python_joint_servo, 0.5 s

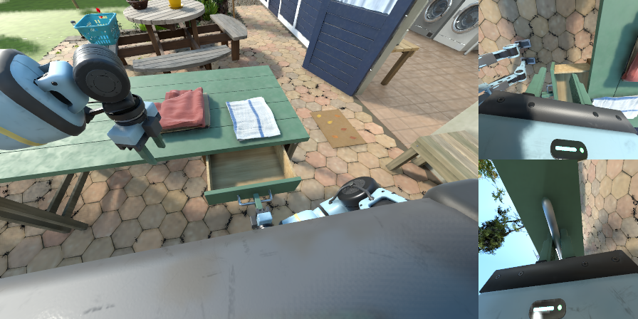R joints 67 24 -125 99 -43 -100 35, 398 -123 715, 98 1 -18, -18 0 -98, 12. L joints 110 39 -81 108 90 -98 -39, 470 164 995, -1 0 -100, 95 -30 -1, 47. Torso joints 438. Base. Head -10 55. Camera 169 -13 1338, 56 -10 -82, -17 -98 0
right.servo_j([1.172, 0.415, -2.181, 1.732, -0.747, -1.751, 0.608])
right.gripper.move(0.012)
left.servo_j([1.922, 0.674, -1.414, 1.878, 1.579, -1.706, -0.674])
left.gripper.move(0.047)
torso.move(0.438)
base.move(0.000, 0.000, 0.000)
head.move(-0.175, 0.959)

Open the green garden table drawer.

right.servo_j([1.146, 0.419, -2.195, 1.768, -0.776, -1.796, 0.591])
right.gripper.move(0.000)
left.servo_j([1.922, 0.676, -1.413, 1.884, 1.579, -1.707, -0.670])
head.move(-0.173, 0.959)
